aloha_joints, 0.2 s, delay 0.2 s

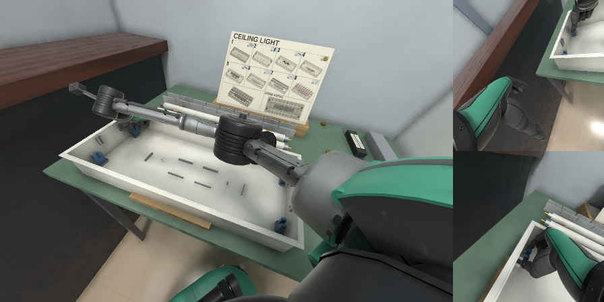R joints 82 4 -71 55 26 -79 101, 714 -12 39, 23 22 -95, 71 -71 1, 8, tips 16 32 123, 15 66 125, 6 45 63, -11 43 55, -22 41 51. L joints 29 45 3 132 45 -104 27, 458 285 142, 0 0 -100, -100 0 0, 96, tips 15 12 123, 21 -106 124, 4 -106 125, -13 -107 122, -28 -104 102. Torso joints 199. Base. Head -32 37. Camera 148 -46 428, 56 -42 -71, -52 -85 9
[0.511, 0.789, 0.055, 2.303, 0.793, -1.820, 0.478, 1.00, 0.015, 0.012, 0.123, 0.021, -0.106, 0.124, 0.004, -0.106, 0.125, -0.013, -0.107, 0.122, -0.028, -0.104, 0.102, 1.432, 0.070, -1.237, 0.957, 0.454, -1.377, 1.764, 0.09, 0.016, 0.032, 0.123, 0.015, 0.066, 0.125, 0.006, 0.045, 0.063, -0.011, 0.043, 0.055, -0.022, 0.041, 0.051, 0.199, 0.000, 0.000, 0.000, -0.553, 0.647]

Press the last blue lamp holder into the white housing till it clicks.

[0.514, 0.790, 0.056, 2.305, 0.795, -1.823, 0.479, 1.00, 0.015, 0.012, 0.123, 0.021, -0.106, 0.124, 0.004, -0.106, 0.125, -0.013, -0.107, 0.122, -0.028, -0.104, 0.102, 1.438, 0.071, -1.228, 0.965, 0.463, -1.397, 1.754, 0.00, 0.020, 0.071, 0.103, 0.023, 0.024, 0.103, 0.006, 0.045, 0.063, -0.011, 0.044, 0.055, -0.022, 0.041, 0.051, 0.199, 0.000, 0.000, 0.000, -0.551, 0.648]
